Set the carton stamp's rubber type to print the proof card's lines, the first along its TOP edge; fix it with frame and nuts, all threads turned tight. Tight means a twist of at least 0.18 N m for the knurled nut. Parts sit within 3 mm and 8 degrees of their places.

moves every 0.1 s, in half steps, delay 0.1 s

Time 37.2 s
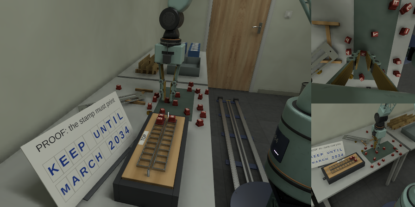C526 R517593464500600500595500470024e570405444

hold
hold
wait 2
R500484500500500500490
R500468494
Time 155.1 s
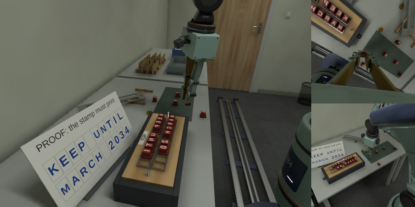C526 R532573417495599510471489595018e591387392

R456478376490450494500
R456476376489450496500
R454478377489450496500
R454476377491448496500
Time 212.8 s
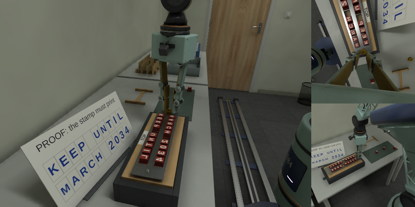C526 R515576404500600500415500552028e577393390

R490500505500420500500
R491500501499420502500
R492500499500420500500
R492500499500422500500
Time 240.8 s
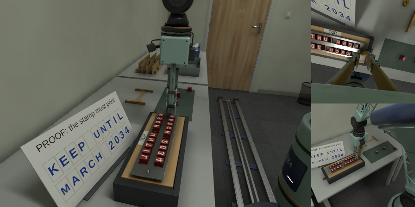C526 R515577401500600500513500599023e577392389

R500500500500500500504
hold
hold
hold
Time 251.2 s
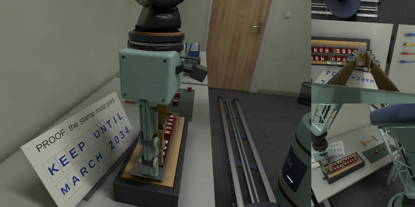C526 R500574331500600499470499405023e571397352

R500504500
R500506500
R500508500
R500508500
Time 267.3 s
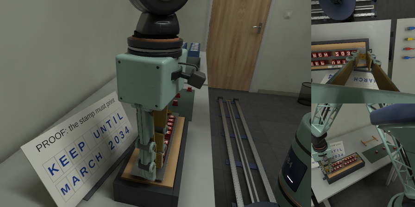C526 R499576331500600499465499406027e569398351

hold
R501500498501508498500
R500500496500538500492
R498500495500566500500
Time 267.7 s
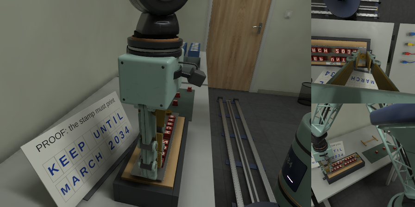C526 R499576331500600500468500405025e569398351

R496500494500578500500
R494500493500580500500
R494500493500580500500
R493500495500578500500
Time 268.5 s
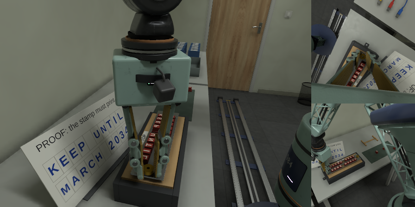C526 R497576329501600500400501491025e567399350

R492500499499578502500
R493500502499580502500
R492500503499582502500
R492500503499582502500
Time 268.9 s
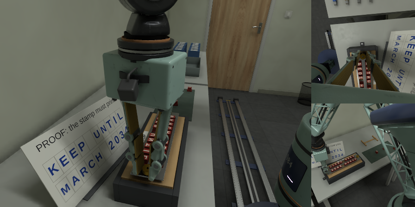C526 R496576330501600500413500549025e567400350

R494500504499582502500
R494500504501582503500
R496500505502582501500
R496500505500582500500
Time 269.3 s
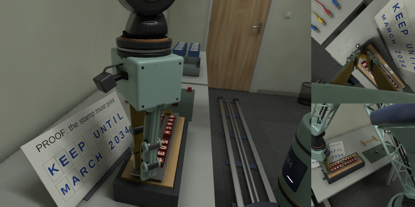C526 R495576331500600500459500591025e566400351

R498500506499580502500
R499500504501554503500
R497500501
hold
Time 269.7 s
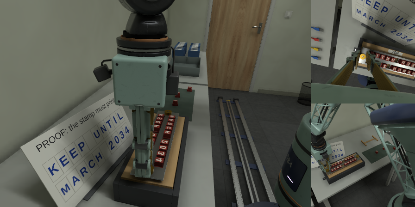C526 R495576332499600500512500599025e566400351

R497500501500500500500
hold
R498500499499500502510
R498500499500498500503
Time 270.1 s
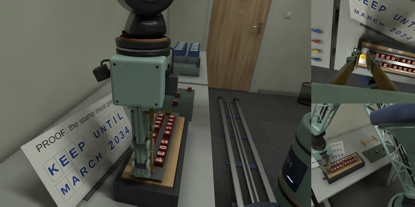C526 R495576332500600500514500599025e566400351

R498500499500496500500
R497500497500472500500
R496500494500438500500
R497500492500420500500
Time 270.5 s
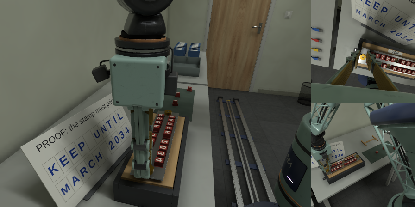C526 R494576332500600500505500600028e566400351

R501500492500418500500
R503500493499418502500
R505500493500418500500
R507498494500418500500
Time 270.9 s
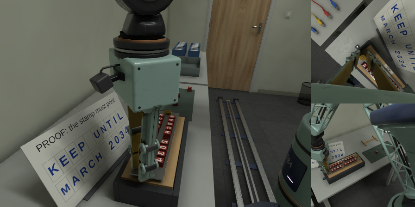C526 R494576330500600500446499584028e566400350

R507500494498418499500
R508500495498418499500
R508500497500418500500
R510500497500418500500
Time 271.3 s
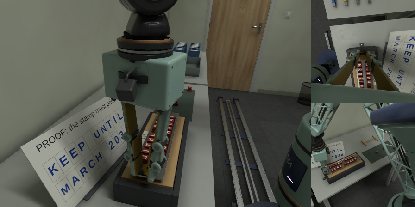C526 R496576329500600500407500537028e567400350

R508500501500420500500
R508500501500422500500
R510500502500422500500
R507500503500420500500
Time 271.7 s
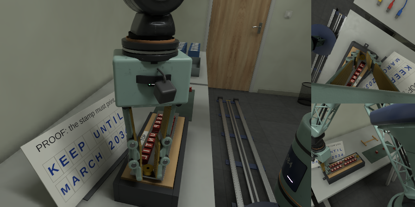C526 R498576329500600500403500476028e568399350

R507500505500420500500
R506500507500422500500
R503500510500422500500
R500500511501422498492
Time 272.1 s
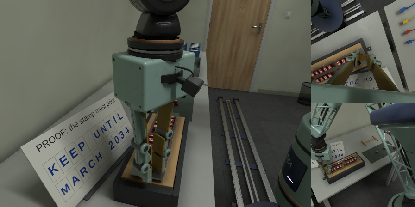C526 R499576329499600500434499425028e569398350

R500500506501442498500
R499500502500474500500
R500500500
hold
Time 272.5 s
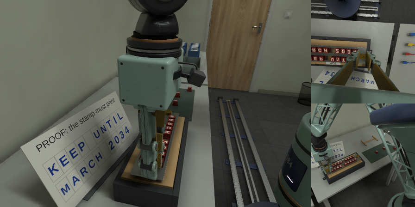C526 R499576331500600500470500405025e569398351

R499500497500522500500
R498500495500554500494
R496500494500574500500
R496500494500580500500
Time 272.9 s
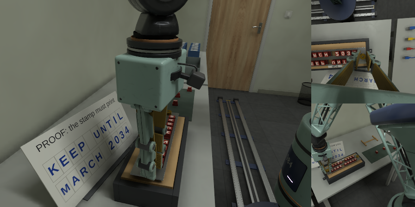C526 R499576331500600500453500412023e569398351

R493500495497580501500
R493500495497578501500
R493500497499578502500
R493500497499580502500
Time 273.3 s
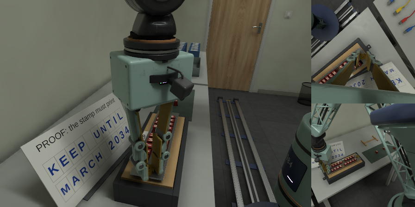C526 R498576330500600500411500455023e568399350

R493500497499580502500
R492500499499578502500
R492500499499578502500
R493500502499580502500
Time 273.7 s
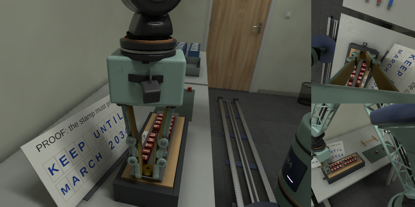C526 R497576329500600501401500514023e567399350

R493500502499580502500
R492500503499582502500
R492500503499582502500
R494500504499582502500
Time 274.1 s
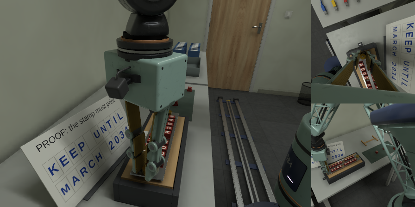C526 R495576330500600500427500569023e566400350

R494500504500582500500
R496500505502582501500
R495500507501582503500
R498500506501568503500
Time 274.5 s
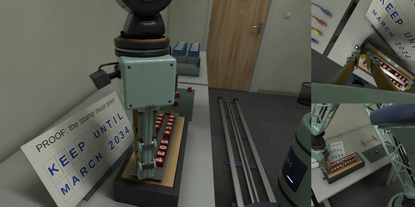C526 R495576331501600500481500598023e566400351

R497500503499536502500
R497500501500510500500
hold
hold
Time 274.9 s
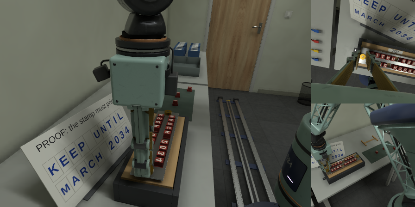C526 R495576332500600500513500599023e566400351

R498500499500500500510
R498500499500500500504
hold
hold
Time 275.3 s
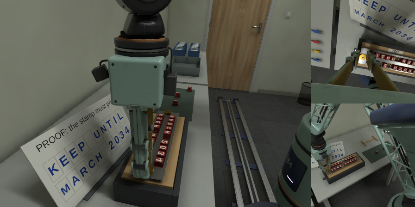C526 R494576332501600500514500599028e566400351

R500500500499486502500
R497500497499454502500
R497500492500428500500
R497500490500418500500
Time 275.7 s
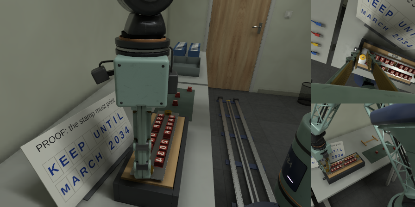C526 R494576331500600500491500600028e566400351

R501500492500418500500
R505498493500418500500
R505500491500418500500
R507500492500418500500
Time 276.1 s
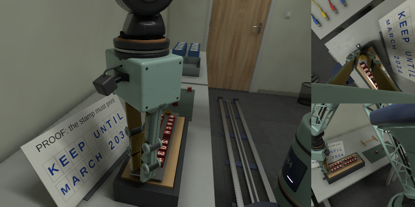C526 R494576330500600500434500575028e566400350

R508500495500418500500
R510500497500418500500
R509500499499418502500
R507500498500420500500
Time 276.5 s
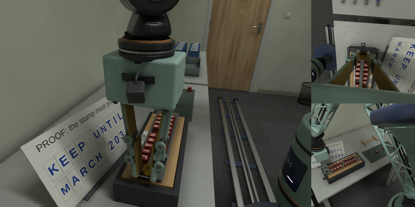C526 R496576329500600500402500522028e567400350

R508498501500420500500
R508500501500420500500
R509500504500422500500
R507502505500422500500
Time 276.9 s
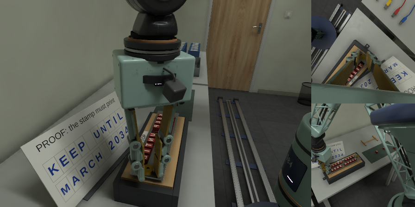C526 R498576329499600500408499461028e568399350

R506502507499422497500
R503500508501422498500
R502500507500420500500
R502498507500428500493
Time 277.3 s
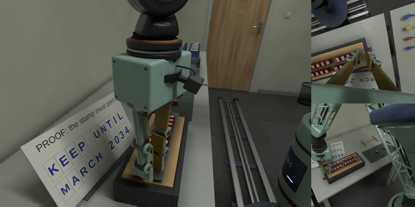C526 R499576330500600500446500416028e569398350

R500500506500458500500
hold
R500500500500500500492
R498500499500508500500
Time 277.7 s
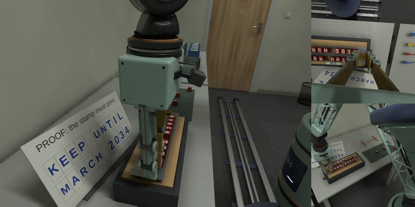C526 R499576331500600500470500405025e569398351

R497500497500538500500
R496502494500566500500
R496502494500578500500
R494502493500580500500
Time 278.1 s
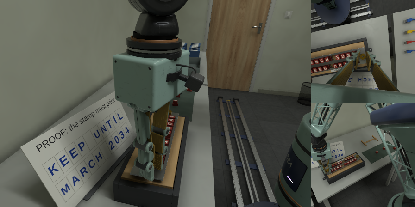C526 R499576330500600500440500420025e569398351

R493502495498580499500
R493502495497578501500
R493502497499578502500
R493502497501580503500
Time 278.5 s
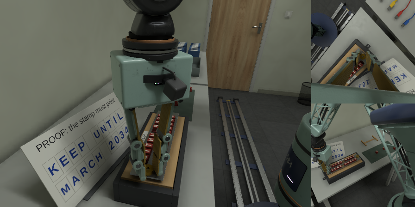C526 R498576329501600500405500469025e568399350

R492502499499580502500
R492500499497578501500
R491500501497578501500
R493502502501580503500
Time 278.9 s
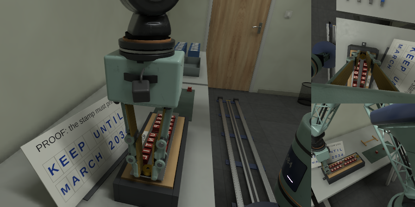C526 R496576329501600500404501528025e567400350

R492502503501582503500
R492502503499582502500
R494500504499582502500
R494500504500582500500
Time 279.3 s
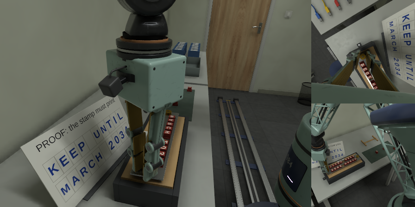C526 R495576330500600500439500579025e566400350

R495500507502582501500
R495500507501582503500
R498500506501580503500
R499500504502554501500
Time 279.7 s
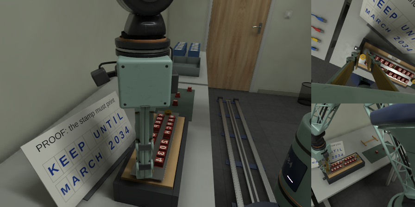C526 R495576332500600500497500600025e566400351

R497500501500520500500
hold
hold
R498500499500500500510
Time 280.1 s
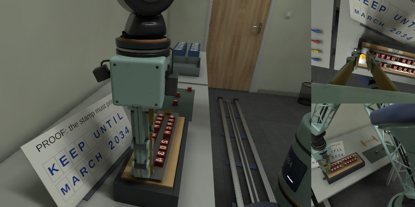C526 R495576332500600500513500599025e566400351

R498500499500500500503
R496500499500486500500
R497500497500454500500
R496500494499426502500
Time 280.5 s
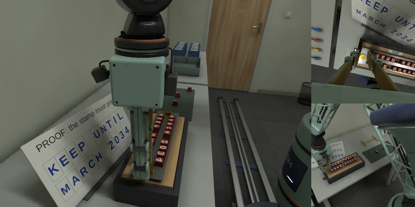C526 R494576332500600500505500600030e566400351

R499500491499418502500
R504500491500418500500
R504500491500418500500
R505500493500418500500
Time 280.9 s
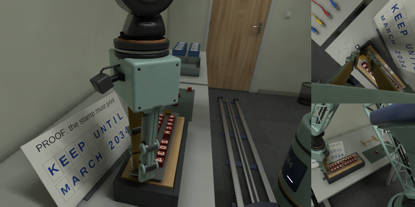C526 R494576330500600500446500584028e566400350

R507500494500418500500
R508500495500418500500
R510498497500418500500
R507498498500418500500
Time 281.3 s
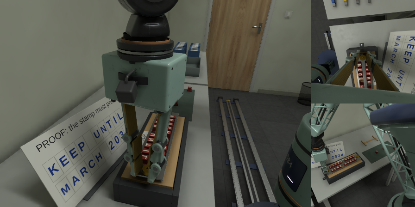C526 R496576329500600500407500537028e567400350

R507500498500420500500
R509502499500420500500
R510500502500420500500
R509500504498422499500
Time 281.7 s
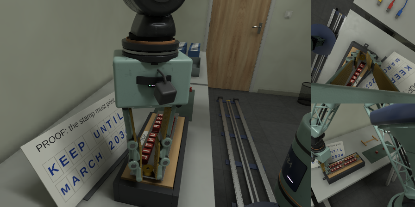C526 R497576328499600500403500475028e568399349

R509500505498422499500
R506500507500422500500
R504500506500422500500
R501500509500420500500
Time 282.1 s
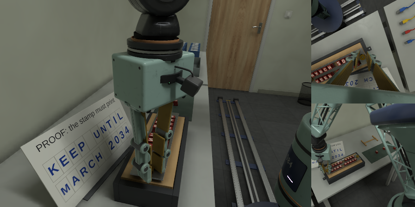C526 R499576330500600500434499425028e569398350

R499500508500428500492
R500500504500458500500
hold
hold
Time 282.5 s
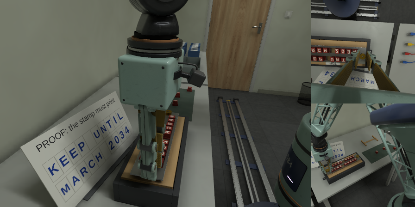C526 R499576331500600499470499405026e569398351

hold
hold
R498500499500508500493
R497500497500536500504
R496500494500566500500
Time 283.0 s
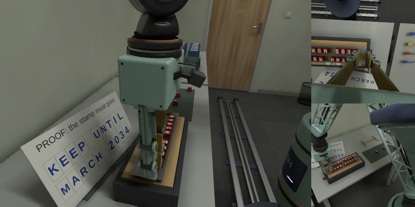C526 R499576331500600499468499405025e569398351

R496500494500578500500
R496500494500580500500
R494500493499578502500
R493500495499578502500
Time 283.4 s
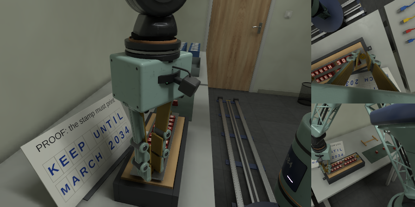C526 R498576330500600500423501436024e568399350

R493500497497578501500
R492500499497580501500
R492500499499580502500
R492500499500578500500
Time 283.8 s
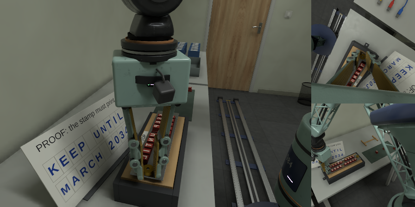C526 R497576329500600500400500491024e567399350

R491500501500578500500
R493500502499580502500
R492500503499582502500
R492500503501582503500
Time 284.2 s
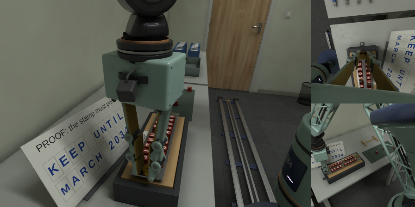C526 R496576330501600500413501550023e566400350

R494500504501580503500
R494500504501580503500
R495500507499582502500
R495500507500582500500
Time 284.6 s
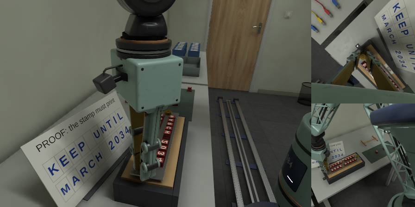C526 R495576331500600500459500591023e566400351

R497500507500580500500
R499500504502554501500
hold
hold
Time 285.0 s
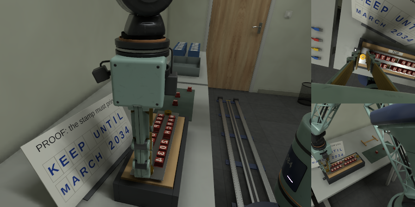C526 R495577332500600500512500599023e566400351

R498500499500500500500
hold
hold
R498500499499498502510
